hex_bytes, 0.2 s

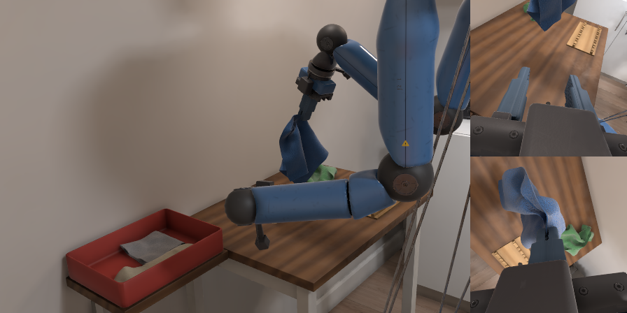R 167 388 1431, -28 92 29, -52 -40 76, 3. L 73 529 1203, 36 32 88, 92 0 -38, 48. Base. Camera 702, -2 33 94, 100 5 0

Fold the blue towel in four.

7F77D07D47F980A67CFF37E780780B80581D8087C9800800800
